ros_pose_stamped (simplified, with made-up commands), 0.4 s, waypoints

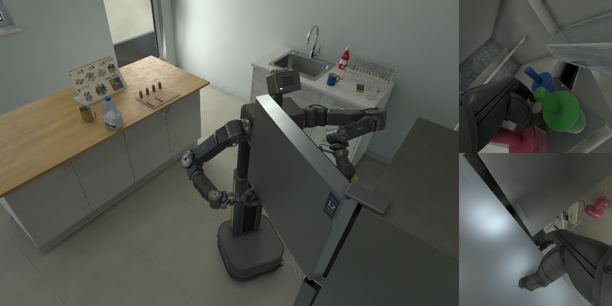R 347 -192 1227, 13 72 68, 36 61 -71, 60, tips 13 3 105, 20 76 105, 5 75 105, -8 34 55, -18 33 50. L 499 106 1348, 18 -1 -98, -98 7 -18, 10, tips 13 -23 104, 13 -55 105, 5 -38 53, -9 -36 47, -18 -35 43. Base. Camera 1156 -664 2287, -70 28 -66, 34 94 4
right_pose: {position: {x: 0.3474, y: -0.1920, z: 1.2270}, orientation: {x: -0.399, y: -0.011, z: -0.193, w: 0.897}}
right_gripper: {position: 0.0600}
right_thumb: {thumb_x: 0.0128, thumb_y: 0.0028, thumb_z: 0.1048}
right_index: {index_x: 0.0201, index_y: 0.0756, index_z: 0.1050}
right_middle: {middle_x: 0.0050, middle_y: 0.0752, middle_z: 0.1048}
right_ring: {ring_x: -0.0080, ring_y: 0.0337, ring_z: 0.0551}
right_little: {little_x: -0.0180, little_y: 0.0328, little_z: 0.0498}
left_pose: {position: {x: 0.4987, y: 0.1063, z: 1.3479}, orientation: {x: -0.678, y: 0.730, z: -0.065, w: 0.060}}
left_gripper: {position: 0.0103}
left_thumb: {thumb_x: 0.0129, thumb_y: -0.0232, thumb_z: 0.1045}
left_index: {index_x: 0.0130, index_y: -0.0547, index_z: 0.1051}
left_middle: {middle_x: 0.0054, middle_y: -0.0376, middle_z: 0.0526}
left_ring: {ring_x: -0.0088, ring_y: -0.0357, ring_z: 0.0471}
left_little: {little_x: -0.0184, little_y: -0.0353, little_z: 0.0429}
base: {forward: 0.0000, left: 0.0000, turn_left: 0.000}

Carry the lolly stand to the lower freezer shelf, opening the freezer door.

right_pose: {position: {x: 0.3471, y: -0.1921, z: 1.2271}, orientation: {x: -0.398, y: -0.011, z: -0.193, w: 0.897}}
right_gripper: {position: 0.0598}
left_pose: {position: {x: 0.6598, y: 0.1107, z: 1.3413}, orientation: {x: -0.676, y: 0.734, z: -0.052, w: 0.048}}
left_gripper: {position: 0.0000}
left_thumb: {thumb_x: 0.0141, thumb_y: -0.0360, thumb_z: 0.1006}
left_index: {index_x: 0.0144, index_y: -0.0446, index_z: 0.1022}
base: {forward: 0.0003, left: 0.0000, turn_left: 0.000}
